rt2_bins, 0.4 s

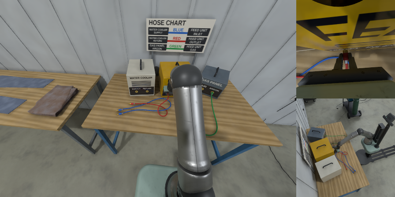R 691 46 911, 45 5 -89, 12 -99 0, 16. Camera 14 158 1515, 70 7 -71, 10 -99 0

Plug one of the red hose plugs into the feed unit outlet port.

0 127 128 127 128 128 128 185
